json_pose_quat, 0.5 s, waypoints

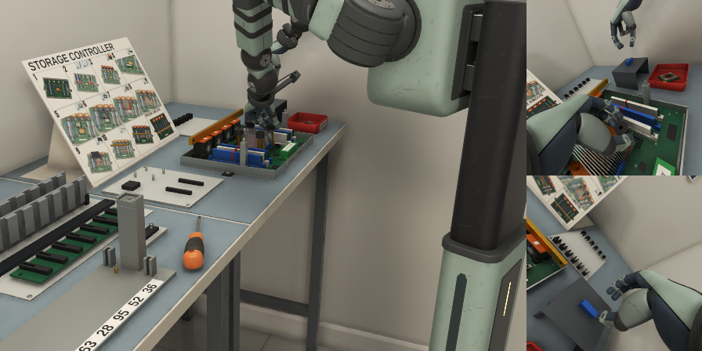R 673 -250 134, 1 0 -100, 94 35 1, 28, tips 12 19 104, 20 60 105, 5 59 105, -8 34 56. L 507 -73 64, -11 -49 -86, -98 21 0, 25, tips 16 -18 104, 22 -57 105, 4 -54 104, -8 -34 50. Base. Camera -434 1052 481, 61 -71 -36, -75 -66 2
{"right": {"position": [0.673, -0.250, 0.134], "rotation": [0.003, 0.572, 0.820, 0.003], "gripper": 0.028, "thumb": [0.012, 0.019, 0.104], "index": [0.020, 0.060, 0.105], "middle": [0.005, 0.059, 0.105], "ring": [-0.008, 0.034, 0.056]}, "left": {"position": [0.507, -0.073, 0.064], "rotation": [0.204, 0.607, -0.750, 0.164], "gripper": 0.025, "thumb": [0.016, -0.018, 0.104], "index": [0.022, -0.057, 0.105], "middle": [0.004, -0.054, 0.104], "ring": [-0.008, -0.034, 0.050]}, "base": [0.000, 0.000, 0.000]}

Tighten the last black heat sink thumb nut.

{"right": {"position": [0.672, -0.251, 0.134]}, "left": {"position": [0.507, -0.072, 0.063], "rotation": [0.201, 0.621, -0.740, 0.165], "gripper": 0.035, "thumb": [0.013, -0.016, 0.104], "index": [0.020, -0.063, 0.105], "middle": [0.005, -0.063, 0.105], "ring": [-0.008, -0.034, 0.055]}}
